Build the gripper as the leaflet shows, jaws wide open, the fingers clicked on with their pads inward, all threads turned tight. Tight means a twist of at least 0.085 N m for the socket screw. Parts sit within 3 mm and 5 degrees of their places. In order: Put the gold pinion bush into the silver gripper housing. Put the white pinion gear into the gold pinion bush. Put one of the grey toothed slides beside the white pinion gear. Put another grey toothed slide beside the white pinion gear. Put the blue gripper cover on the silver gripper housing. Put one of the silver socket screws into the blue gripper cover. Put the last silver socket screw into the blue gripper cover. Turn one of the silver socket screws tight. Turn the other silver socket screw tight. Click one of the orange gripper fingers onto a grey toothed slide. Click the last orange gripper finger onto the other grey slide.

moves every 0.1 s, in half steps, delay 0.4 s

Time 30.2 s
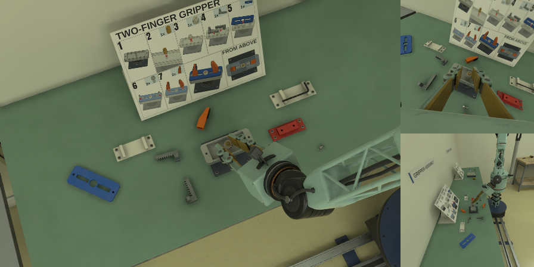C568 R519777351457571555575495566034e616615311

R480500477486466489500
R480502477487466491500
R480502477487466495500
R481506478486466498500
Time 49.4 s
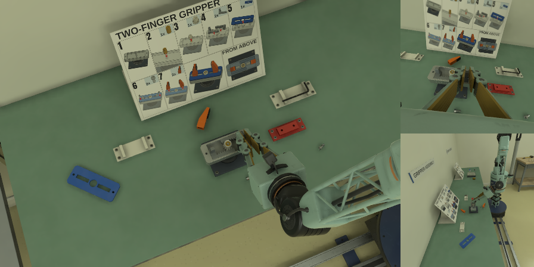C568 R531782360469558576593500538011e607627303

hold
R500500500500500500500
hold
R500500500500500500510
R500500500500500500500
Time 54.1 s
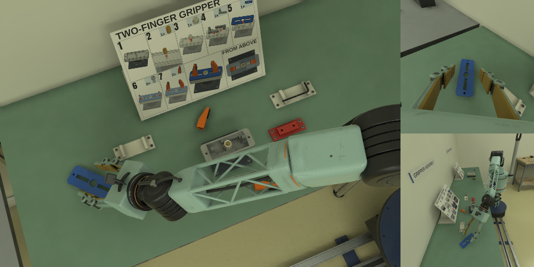C568 R426793332433568529540500591080e583673313

R498508501
R495516503
R491522504
R491524504
R493524504
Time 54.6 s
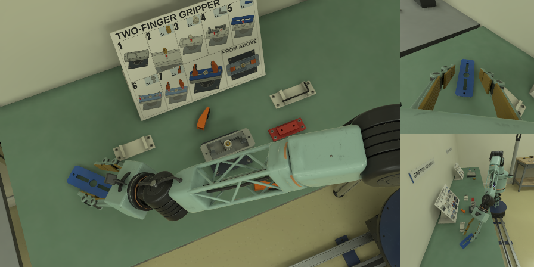C568 R426794332433568529540500592080e582673313

R492518502
R494508501
R498506501
hold
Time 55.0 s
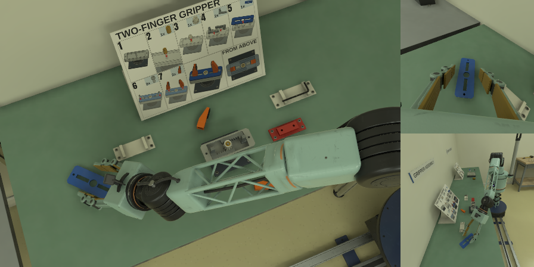C568 R425798333433569529540500592080e581678314

hold
hold
R500500500500500500460
R500500500500500500460
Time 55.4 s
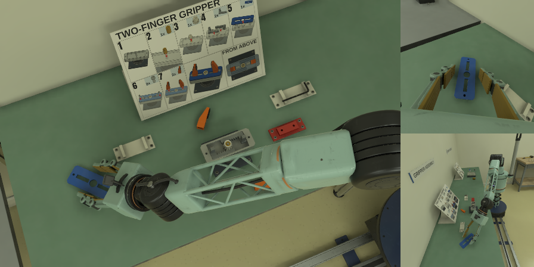C568 R424800333433568529540500592080e580680314

R500500500500500500460
hold
R500500500500500500460
R500500500500500500490
R500500500500500500490
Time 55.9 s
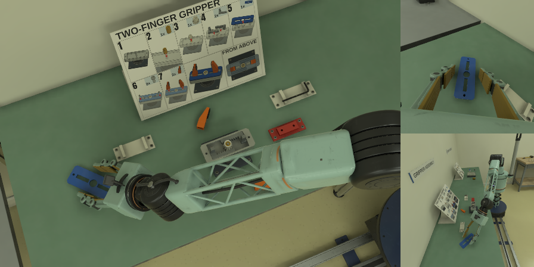C568 R424800333433568529540500592080e580680314

R500500500500500500490
R500498500
R503492501
R510482502499498498500
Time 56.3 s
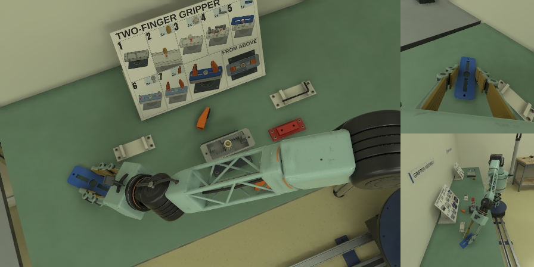C568 R424800333433568529540500592057e581680314

R522468505500494496500
R537454508499488494500
R556442515500482491500
R574438520500478491500
R587440524499476489500
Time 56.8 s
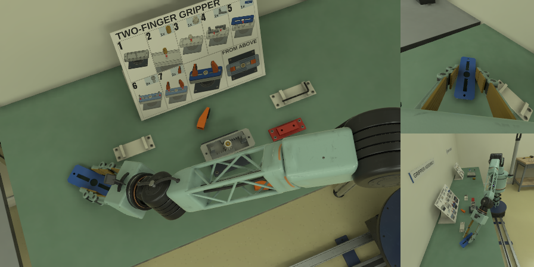C568 R425798333433568529539500592057e581678314

R595446525498474487500
R600452527498472487500
R607458528499472489500
R613470527498474492500
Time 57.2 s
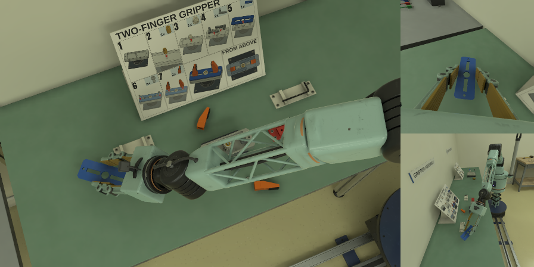C568 R437786336431570520526497597057e588659319

R620480522497474495500
R622486523496474497500
R621490521497474499500
R621496521497474499500
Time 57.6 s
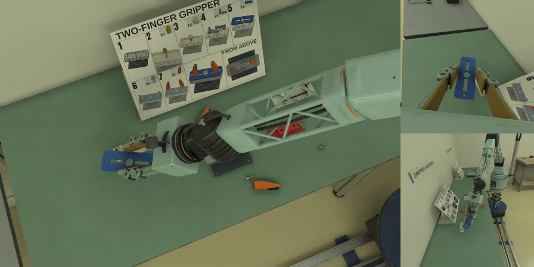C568 R458773343433574506504496600057e602632332

R615496522496474500500
R612500523494476501500
R607508523494476501500
R605516524494478501500
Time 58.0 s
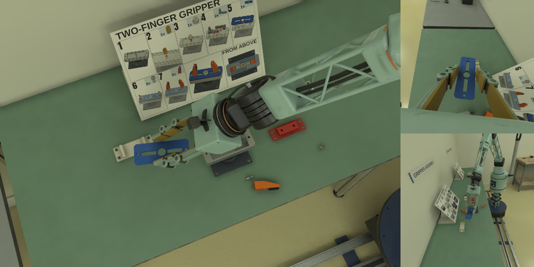C568 R478769348432573495488496599057e612620340

R598522523495480503500
R588526521495484503500
R569526518494488501500
R546520513496492500500
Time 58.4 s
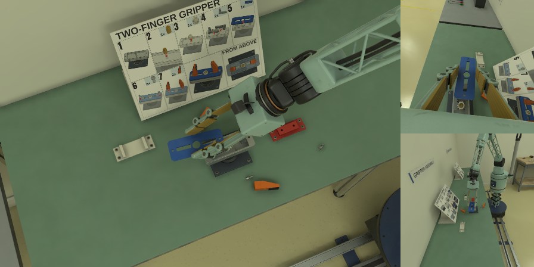C568 R501769353431571483473497596057e621611351

R526514507497494499500
R512506503
hold
hold
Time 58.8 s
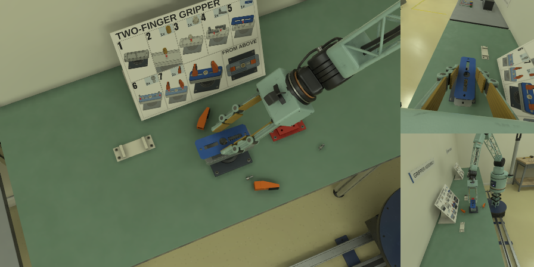C568 R519774357431568474464499593057e625610361

hold
hold
R501502502
R499506503
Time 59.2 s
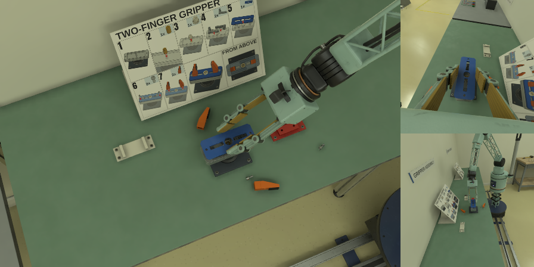C568 R521775358432568472462500593057e626611364

R499508503
R500508500
R502508499
R500510500
R500510500499500498500
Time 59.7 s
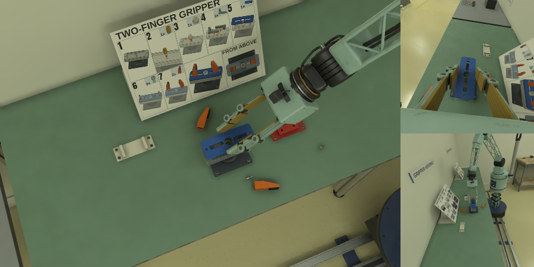C568 R521776358432568472462500593057e625611364

R500510500
R500510500
R500512500
R500512500
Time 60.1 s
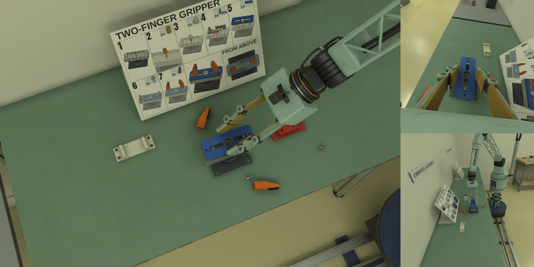C568 R521778358432568472462500592057e624613365

R500510500
R500508500
R500508500
R500506500
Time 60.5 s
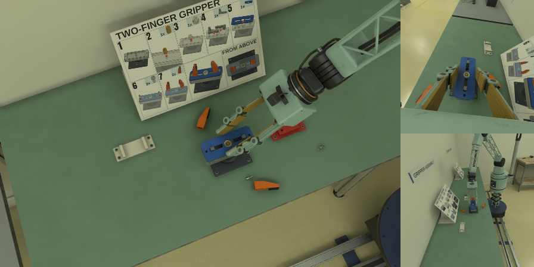C568 R521780358433568472462501592057e623615365

R500504500
hold
hold
R500500500500500500500
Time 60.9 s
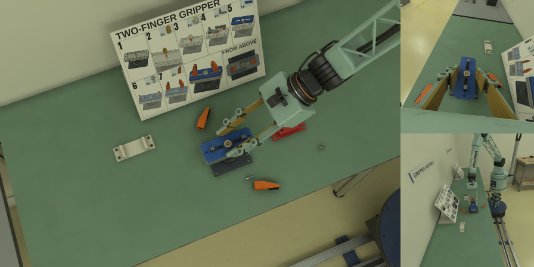C568 R521782358433568472462501592057e622616366

hold
hold
hold
R500500500500500500510
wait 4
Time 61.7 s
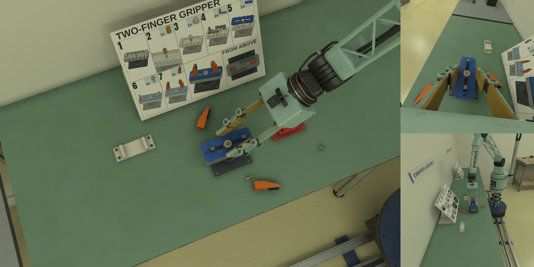C568 R521783358432568472462500592057e621616366

R503496501
R505492502
R510484502498502496500
R514480502497508495465
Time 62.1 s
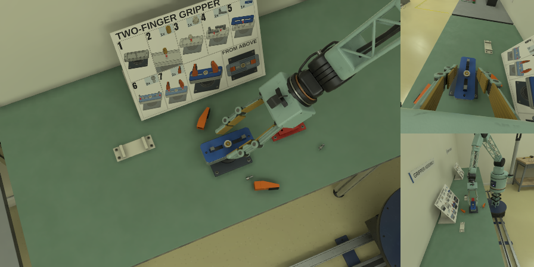C568 R521783358432568472462500592067e621616366

R519476502497514490500
R522480500497518486500
R522484500496522482500
R525488501495528480500
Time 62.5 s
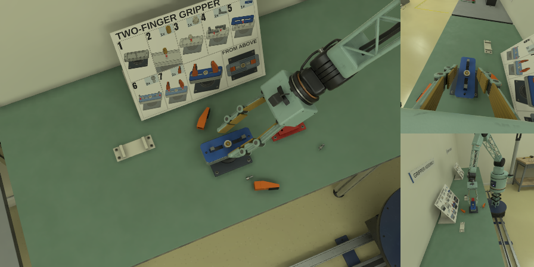C568 R522780359433569473463501593067e623615366

R527490500497530479500
R528492498497530481500
R526494498497530481500
R526496498497530481500
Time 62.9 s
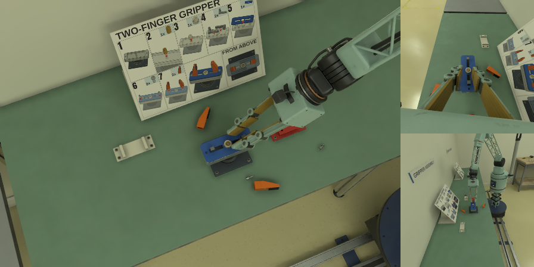C568 R527776359437575480478507597032e628608361

R526496498500532482500
R527498500500532482500
R526500498500532482500
R525500501503532483500
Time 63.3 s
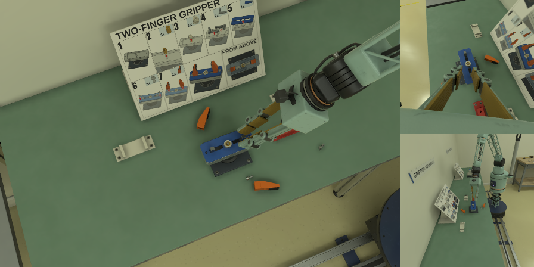C568 R533775359444582490501513599032e633601353

R526502498503532483500
R526502498502534486500
R526504498501534488500
R526504498502534490500
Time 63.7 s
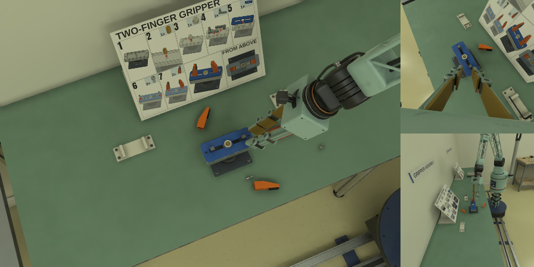C568 R539774359454589503528512595032e636597344

R524504499504534489500
R526506498504534489500
R528508498504534489500
R526508498506534490500
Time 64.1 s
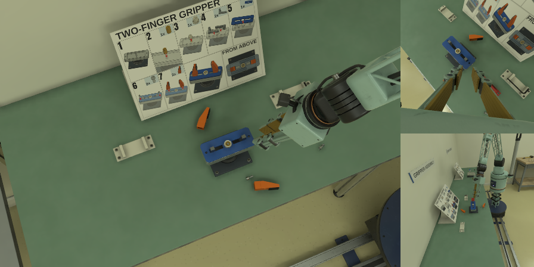C568 R544775359462592512549509587032e636596340

R524508499506534490500
R524508499506534490500
R525506501507534492500
R526506498509532491500
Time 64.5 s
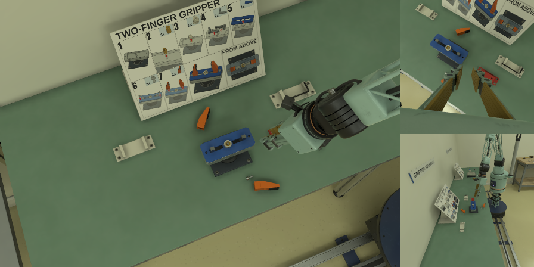C568 R551776359474594523572503569032e635596333

R524508499509532491500
R524510499510534493500
R524510499512534492500
R523508498513532494500
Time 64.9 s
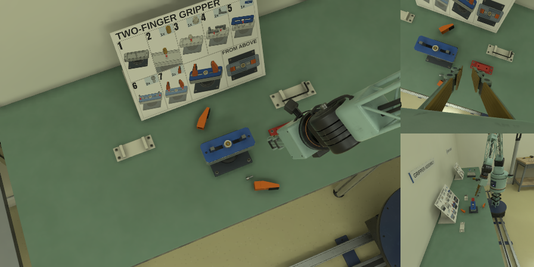C568 R556777358486594532587496549032e632598328

R524510499513532494500
R526510498514532493500
R524510499515532495500
R524512499515532495500
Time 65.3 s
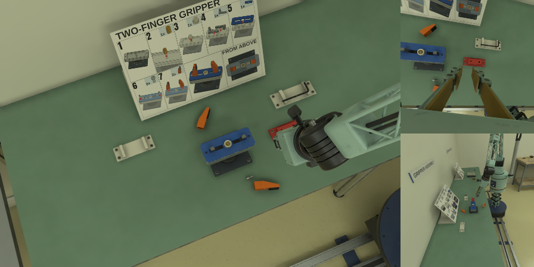C568 R561779358499592540596489526032e627603324

R522512500515532495500
R522512500518532496500
R524514499518530496500
R524514499520530495500
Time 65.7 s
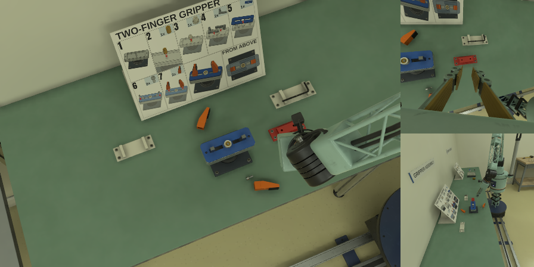C568 R567781358513587548599485501032e621609320

R524516499520530495500
R521516498520528495500
R524518499520528495500
R524518499522528496500
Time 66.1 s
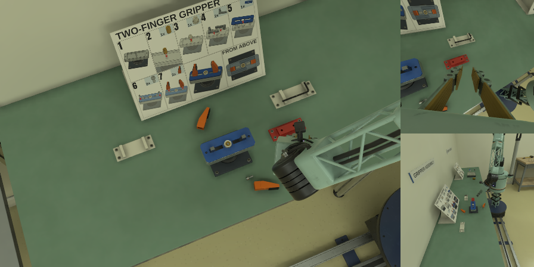C568 R572784358526580553596484476032e614617316

R522520500524526495500
R522520500524526495500
R524522499524526495500
R524520499524524495500
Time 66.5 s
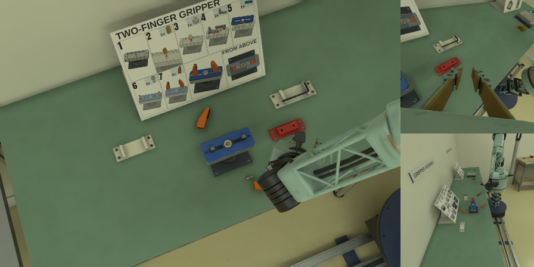C568 R577787358540571557588487454032e606627314

R520520499522522496500
R518518500518518496500
R512512501512512497500
R506508499508508498500
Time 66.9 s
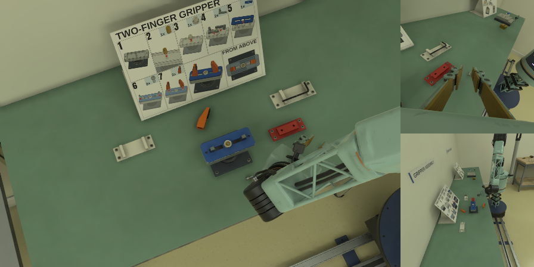C568 R582791357553560560577494437032e598639312

hold
R502502499
hold
hold
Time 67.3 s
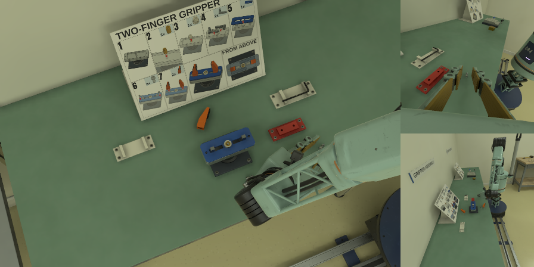C568 R585794357561553559570499429032e593648312

hold
R501506502
R504512505
R506520508
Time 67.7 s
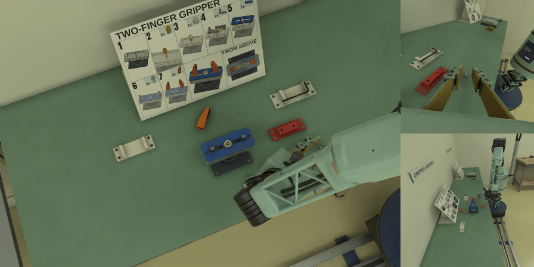C568 R585794357561552560570500429032e593648312

R508524507500502500500
R508522507
R505518506
R504512505
hold
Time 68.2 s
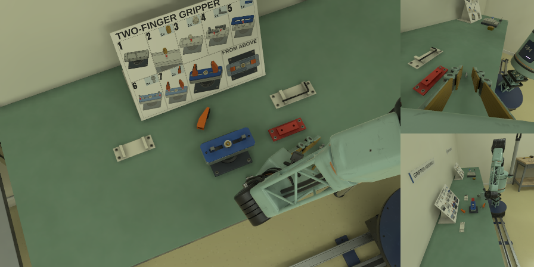C568 R586797358561552560570500429032e592650312

R501502502
R500502500500500500468
hold
hold
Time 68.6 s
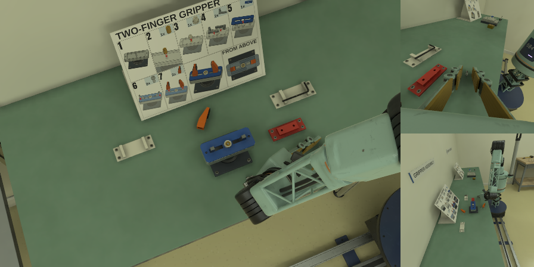C568 R587801360562552559569500428032e591653313

hold
hold
hold
R500498500
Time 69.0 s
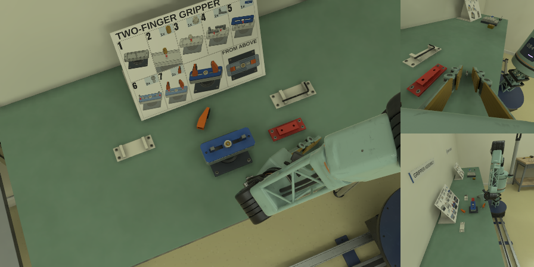C568 R587801360562552559569500428031e590653313

R500494500501500502500
R497490499502502504500
R493482499504504507500
R487476500507508510500
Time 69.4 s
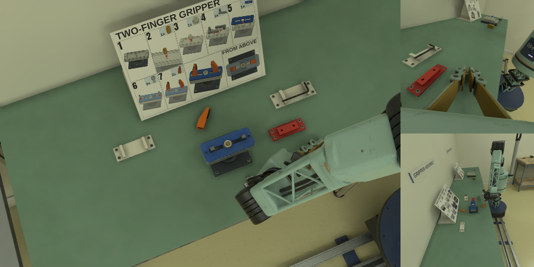C568 R587801360562552559569500428008e591653313

R481470498510514515500
R474468497512518521500
R471468496514520524500
R470470497517522525500
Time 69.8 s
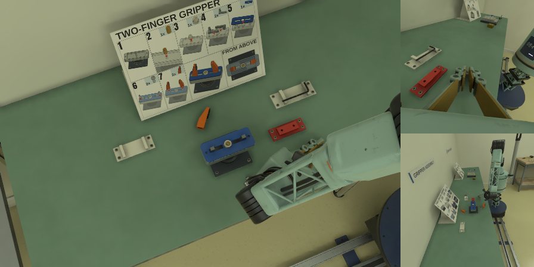C568 R586798359561553559568504427008e592649314

R467472496517524525500
R467474496515524526500
R469476495515522526500
R469478495517522525500
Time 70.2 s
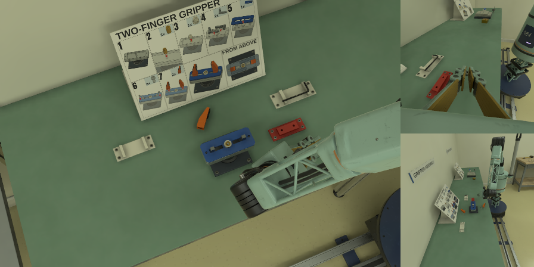C568 R581791359560558556555521419008e595644315

R469478495516524523500
R467480496514524524500
R467480496514526524500
R468482498514526524500
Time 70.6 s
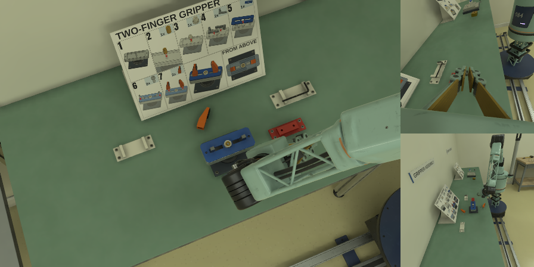C568 R573786358558562553534540415008e597639317

R468484498516526523500
R469484495516526523500
R467486496515526522500
R467486496513526522500
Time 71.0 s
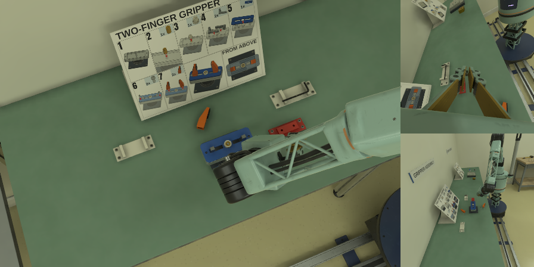C568 R566781357556567549509554416008e599637318

R465488497513526522500
R466488494513526522500
R464490495513526522500
R467490496513528522500
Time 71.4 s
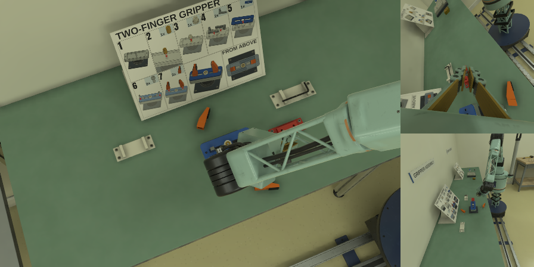C568 R560778356554570546486562423008e599636319

R467492496513528522500
R467492496512530521500
R464492495512530521500
R465492497512528521500
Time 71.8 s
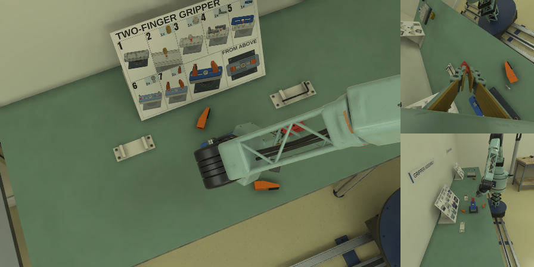C568 R552775355551575543458565437008e599636321

R467492496512528521500
R467494496512530521500
R465494497511530519500
R465494497511530519500
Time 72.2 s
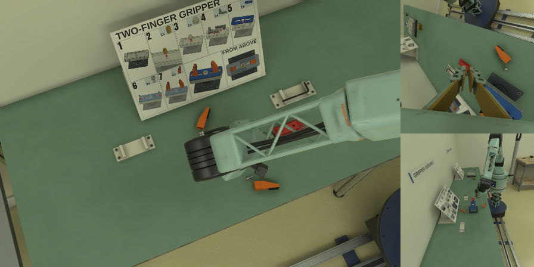C568 R545774354549578539438563453008e599637322

R466496494511532519500
R464496495511532519500
R464496495511530519500
R465498497510530520500
